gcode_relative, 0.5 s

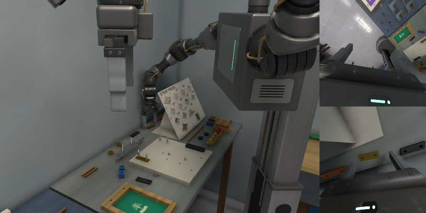R 399 -597 46, -1 0 -100, 64 77 0, 92. L 427 477 587, 0 0 -100, 0 -100 0, 110. Base. Camera 381 856 703, -3 -93 -36, -100 2 2

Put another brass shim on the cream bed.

T1 G91 G1 X-3.3 Y-15.3 Z-0.1
